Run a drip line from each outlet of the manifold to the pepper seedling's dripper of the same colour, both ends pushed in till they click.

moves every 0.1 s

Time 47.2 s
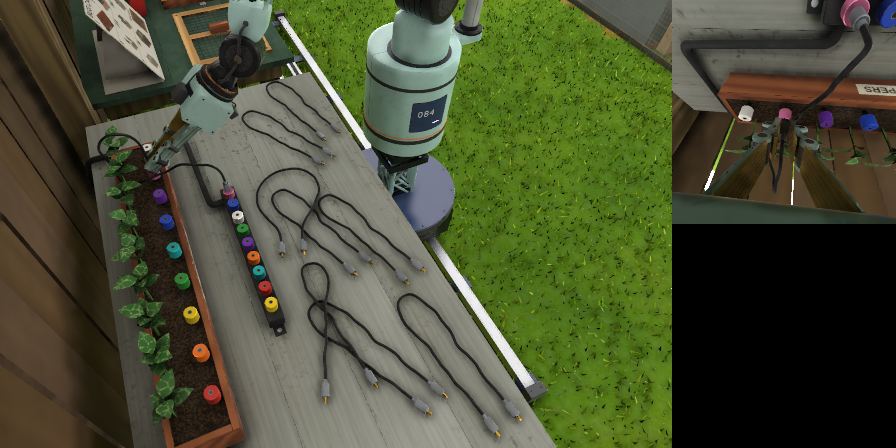C551 R396696457431570481526500404013e494534513

R501510500
R501506500
R501504500
R501503501
R501502501
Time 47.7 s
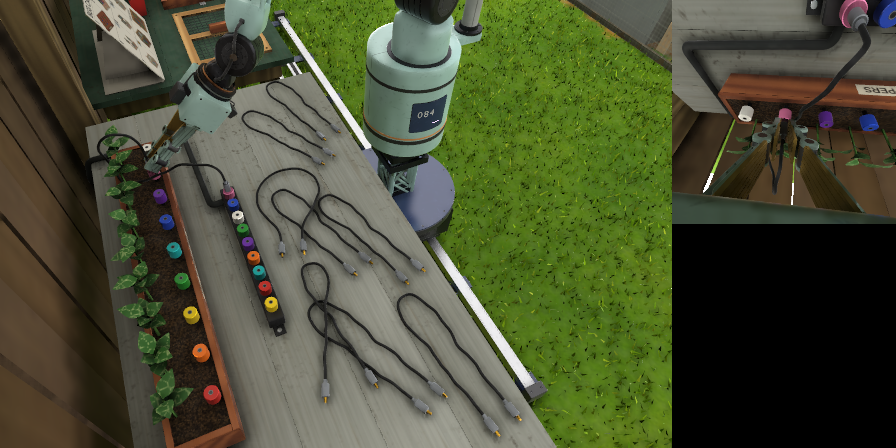C551 R396696457432571481527500404013e495534513

hold
R501502500
hold
hold
hold
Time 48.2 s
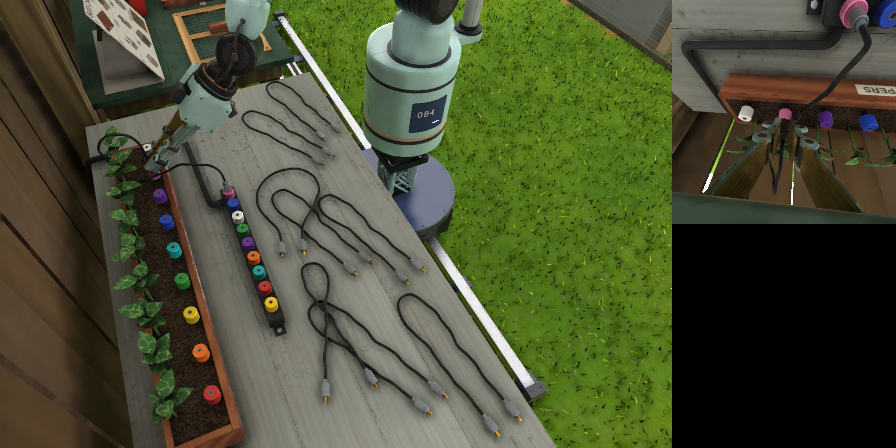C551 R396696457433571482527500404013e495533514

R500500500499500501500
hold
hold
hold
hold
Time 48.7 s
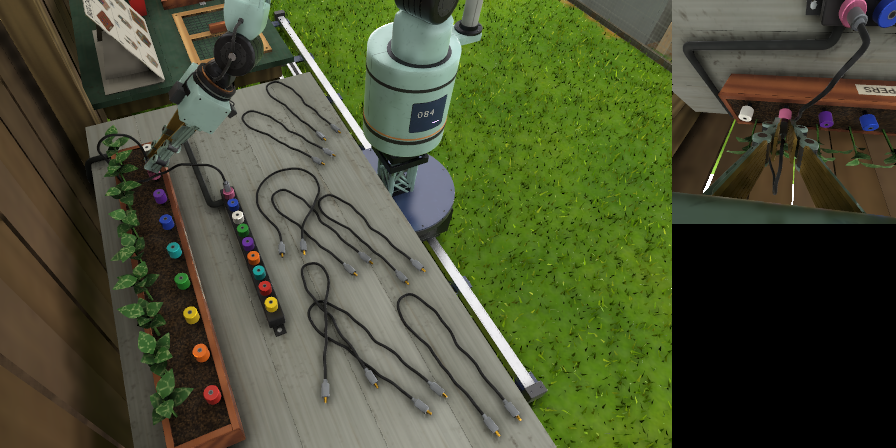C551 R396696457432572482526500403013e495533513

hold
R500500499501500499500
R500500499500500499510
R500500500499499501505
R500500500
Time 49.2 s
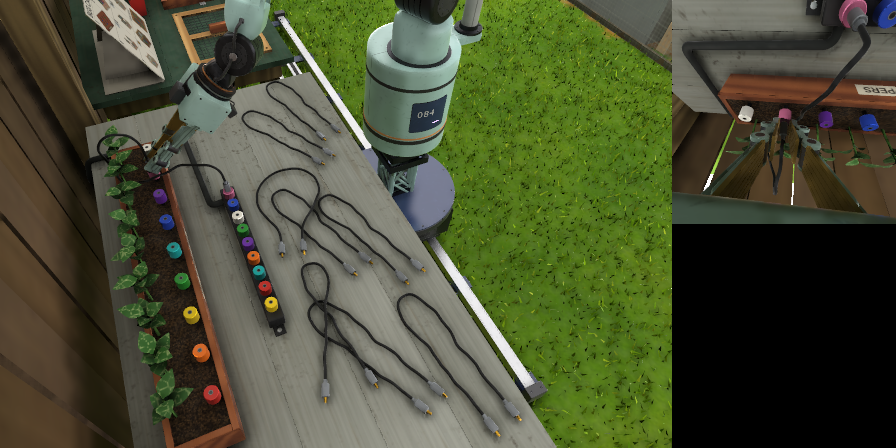C551 R396696457432571482527500404023e495533513

hold
hold
R502499500
R504497501
R504497501
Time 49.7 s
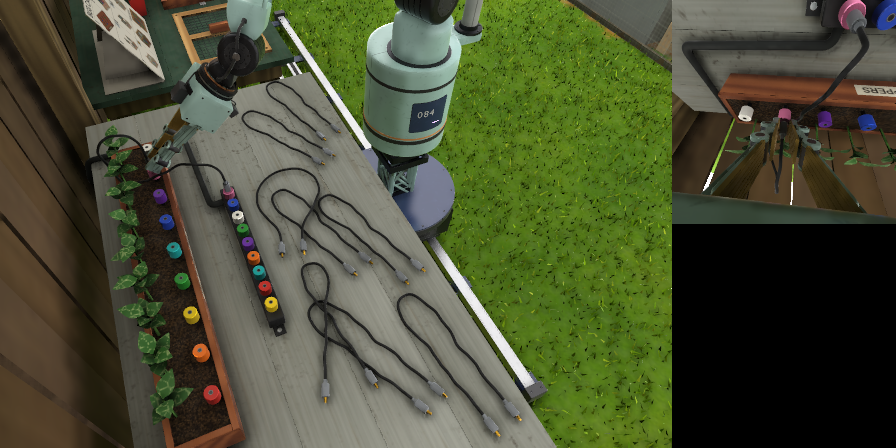C551 R397696457432571481527500404018e495533514

hold
hold
R500501501500500500482
hold
R500500500
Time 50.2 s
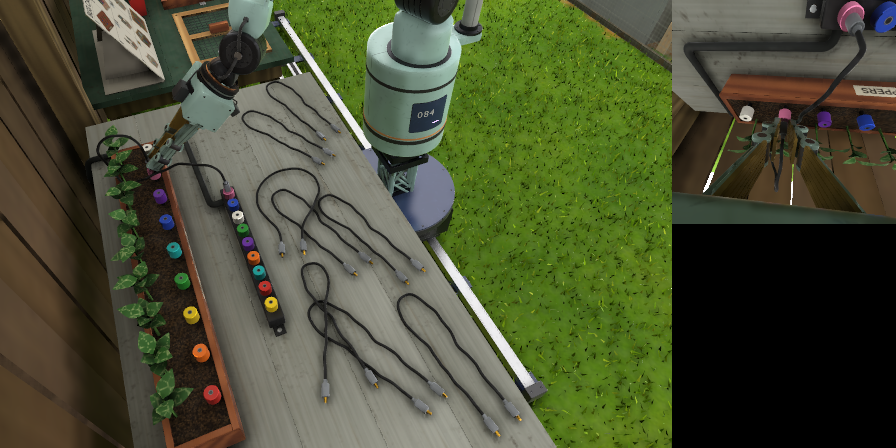C551 R397696457432571481527500404014e496533514

hold
R500501500
R500503500
R500506500
R500509500
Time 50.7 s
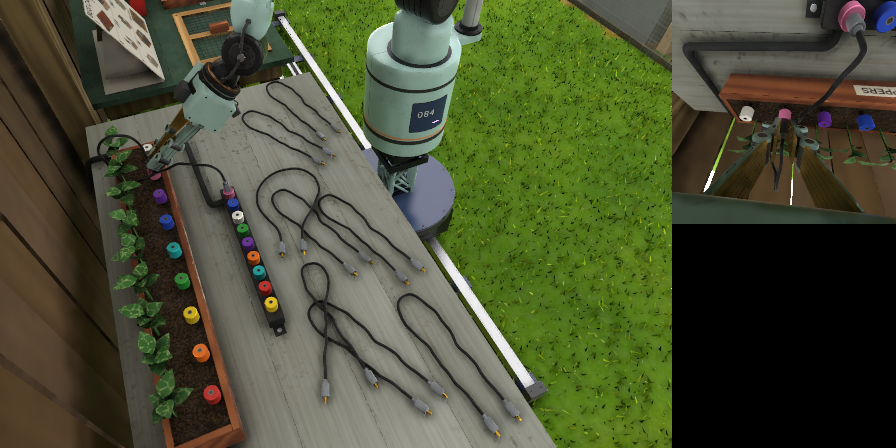C551 R397696458431570481527500404013e495533513

R499511500
hold
hold
R499504500
R499502500
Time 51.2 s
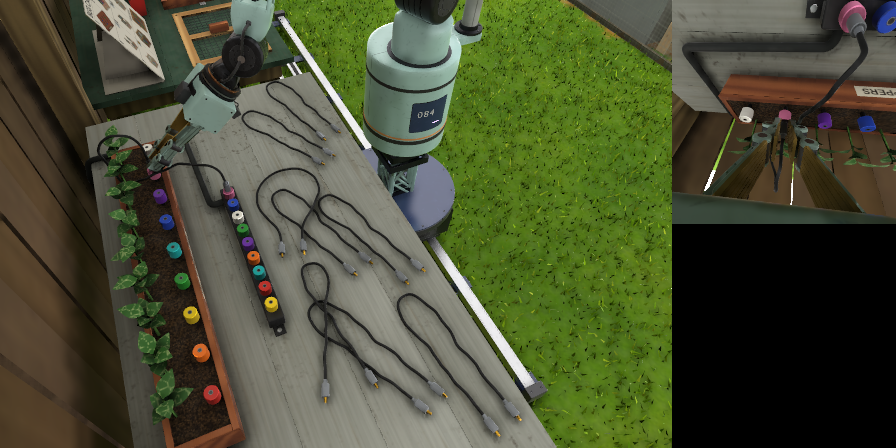C551 R397696458431570481527500404013e495533513

R499500500
R500499500
R500499500
hold
hold
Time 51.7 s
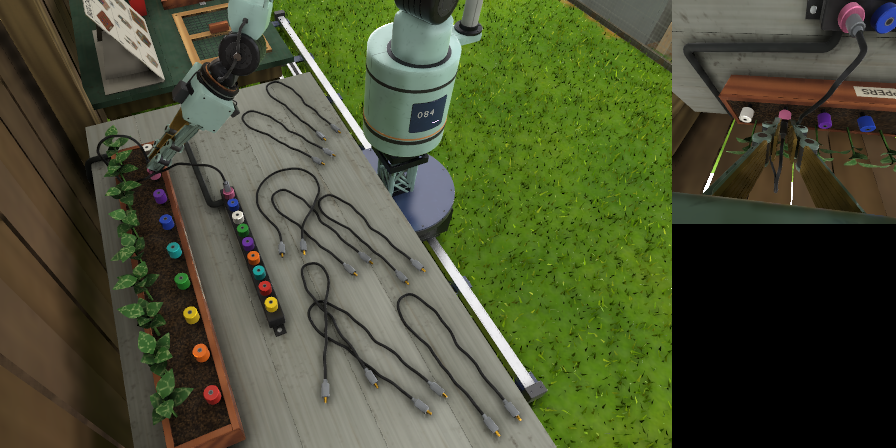C551 R397696457432571481527500404013e495533514

hold
hold
R499498500
hold
R500498500499500501500
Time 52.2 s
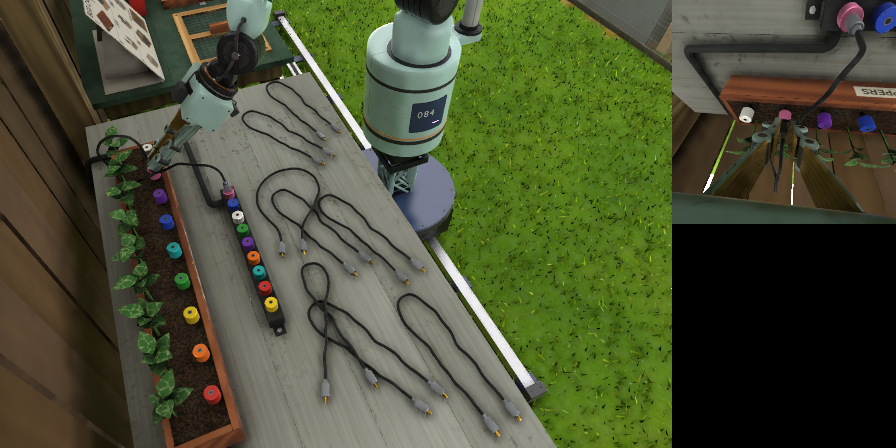C551 R397696458432571481527500404013e495533514

hold
hold
R500498500500501501513
hold
R500498500499499501500
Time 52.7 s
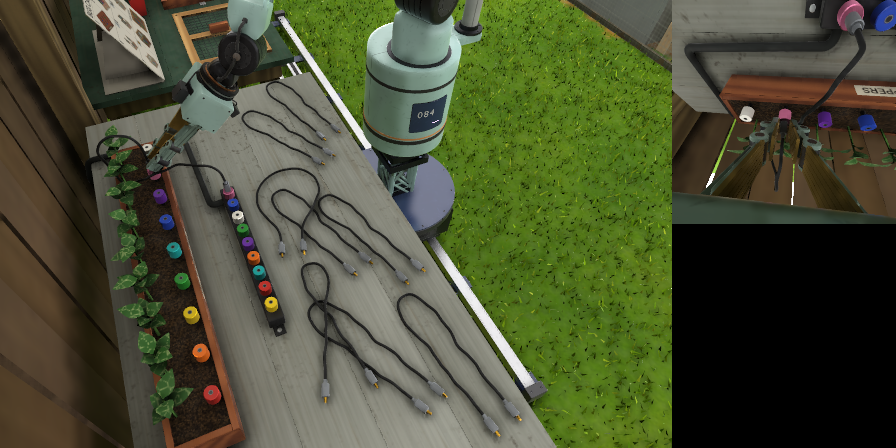C551 R397696457432571482526500403026e496533513

hold
R503499501
R512491504500499500500
R523481507500498500500
R535472510500497500500
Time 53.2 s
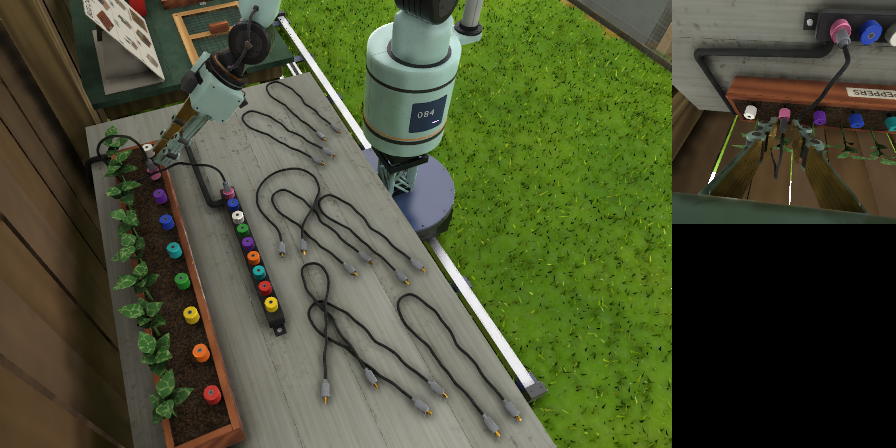C551 R404690460432571480529500404027e500529517

R542469512500497500500
R548466513499497500500
R550467513499496500500
R553468511500496500500
R552472507500497498500
